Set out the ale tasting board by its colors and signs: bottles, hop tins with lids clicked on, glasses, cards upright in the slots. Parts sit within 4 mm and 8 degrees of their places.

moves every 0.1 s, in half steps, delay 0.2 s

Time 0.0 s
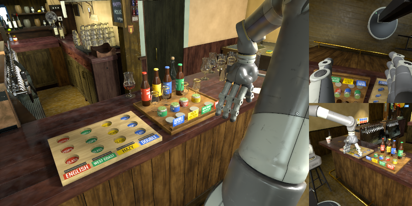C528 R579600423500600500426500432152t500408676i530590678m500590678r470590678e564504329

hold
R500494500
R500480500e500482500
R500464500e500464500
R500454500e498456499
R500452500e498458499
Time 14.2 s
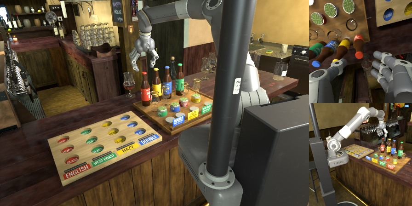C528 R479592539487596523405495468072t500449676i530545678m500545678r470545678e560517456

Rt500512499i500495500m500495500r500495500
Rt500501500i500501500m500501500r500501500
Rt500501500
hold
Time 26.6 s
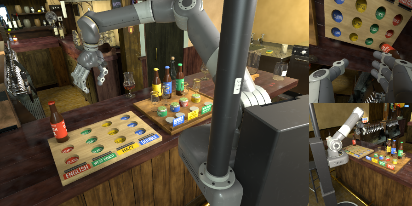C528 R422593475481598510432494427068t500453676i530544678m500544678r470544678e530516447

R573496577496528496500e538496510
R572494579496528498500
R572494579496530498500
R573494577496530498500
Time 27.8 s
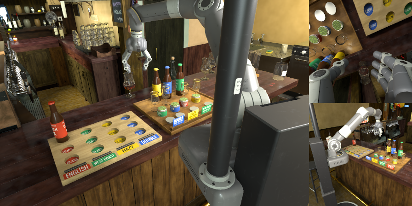C528 R472590528491599511401493488068t500453676i530544678m500544678r470544678e552517455

R572496579496528498500
R568496575498528499500
R561498569498526499500
R544504549499518497500
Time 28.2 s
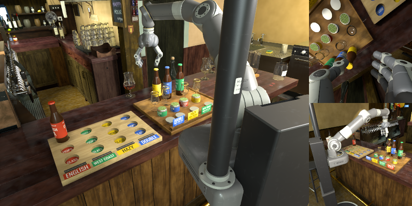C528 R488589545494599509401493511068t500453676i530544678m500544678r470544678e551523459

R526512529501510498500
R512508513
hold
hold
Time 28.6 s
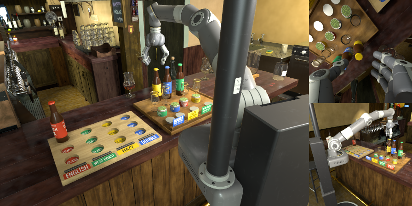C528 R497590555496600509403494523068t500453676i530544678m500544678r470544678e549530464

hold
hold
hold
hold
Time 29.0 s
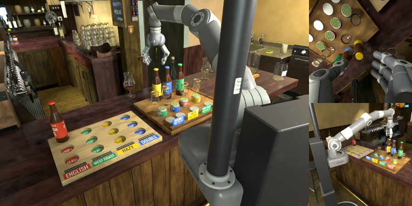C528 R497590555496599509403494522068t500453676i530544678m500544678r470544678e549530464

R498502499
hold
hold
hold
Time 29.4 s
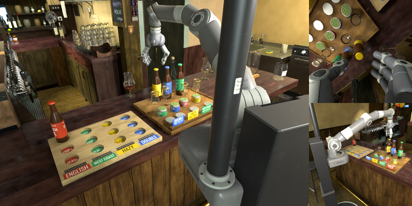C528 R497590555496599510403494522068t500453676i530544678m500544678r470544678e549530464

R501516498
R499536497
R499556497e519510512
R500572500e522518514
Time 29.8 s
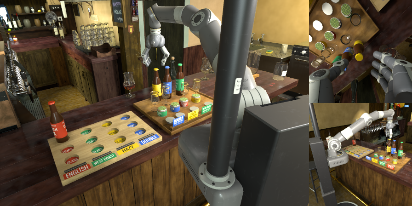C528 R497593555496599510403494522068t500453676i530544678m500544678r470544678e550530464

R502582501e521520515
R500584500
R500580500500502500500
R501574498t500503500i500497500m500497500r500497500
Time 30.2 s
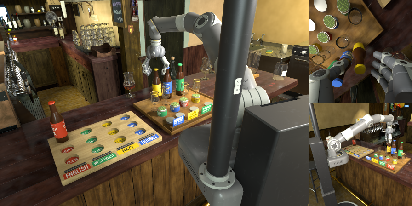C528 R497609555497600509403495522068t500453676i530544678m500544678r470544678e554534466

R500556500t500505500
R500538500t500503500
R500518500t500506500i500497500m500497500r500497500
Rt500500501i500499500m500499500r500499500
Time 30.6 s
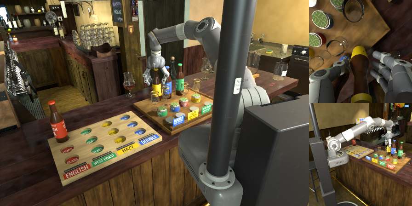C528 R497624555497600509403495523063t500456676i530542678m500542678r470542678e555539469

Rt500499500
hold
Rt500505500i500496500m500496500r500496500
Ri500495500m500495500r500495500
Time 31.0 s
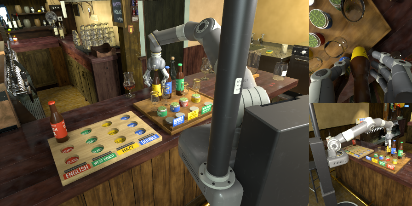C528 R497625555497600509403495523061t500457676i530541678m500541678r470541678e556539469

Rt500505500i500495500m500495500r500495500
Rt500499500i500495500m500495500r500495500
Ri500495500m500499500r500495500
Ri500495500r500495500
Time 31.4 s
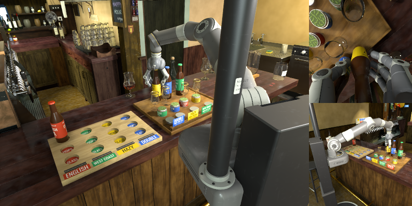C528 R497625555497600509403495523055t500460676i530537678m500538678r470537678e556539469

Ri500495500m500501500r500495500
Ri500495500r500495500
Ri500495500r500495500
Ri500495500r500495500
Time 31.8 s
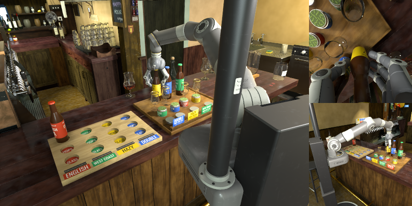C528 R497625555497600509403495523056t500458676i530531678m500538678r470531678e556539469

Ri500495500r500495500
Ri500495500r500495500
Ri500495500r500495500
Ri500495500r500495500
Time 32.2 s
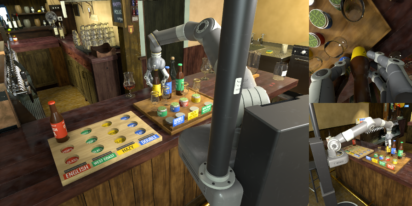C528 R497625555497600509403495523056t500458676i530525678m500538678r470525678e556539469

Ri500495500r500499500
Ri500495500
Ri500494500
Rt500505499i500498499m500497499r500497499
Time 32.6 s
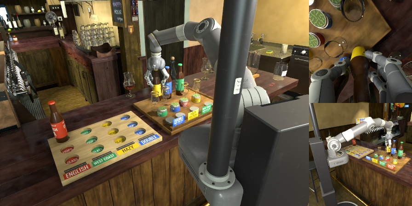C528 R497625555497600509403495523057t500458676i530520678m500538678r470522678e556539469

Rt500516496i500493497m500492498r500491497
Rt500527493i500489495m500487497r500486496
Rt500529491i500487494m500487497r500486495
Rt500528492i500486495m500486497r500486495
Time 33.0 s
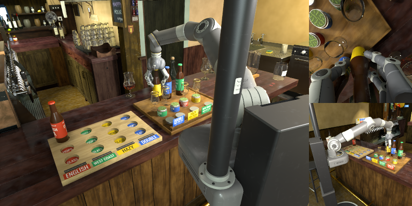C528 R497625555497600509403495523053t500459676i530518678m500536678r470521678e556539469

Rm500485497r500485495
hold
hold
R500480500
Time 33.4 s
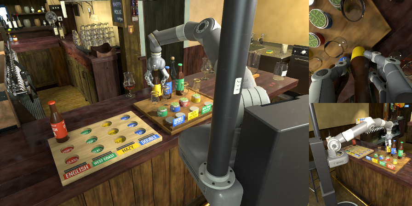C528 R497625555497600509403495523051t500461675i530517678m500535678r470521678e556539469

R499462497
R493454492500498500500
R486454484500496500500
R473466469500486500500
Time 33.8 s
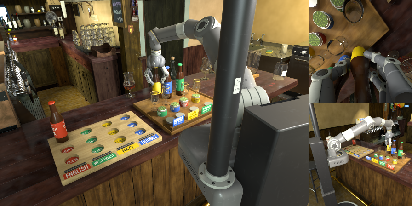C528 R496620555497600509403495523051t500461675i530517678m500535678r470520678e555538468

R461478453500476500500e506476488
R447490437500470500500
R434496426500466500500
R430500422498464499500
